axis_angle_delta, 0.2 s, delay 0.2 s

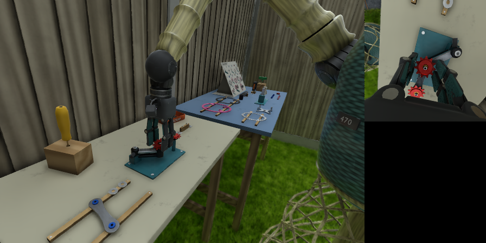R 663 -115 83, 0 0 -100, 86 -52 0, 45. Camera 609 415 369, -2 -93 -38, -100 0 6

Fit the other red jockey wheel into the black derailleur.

position: 0.0 0.0 0.0; rotation: -0.63 0.64 -0.43 0.1; gripper: 6.0
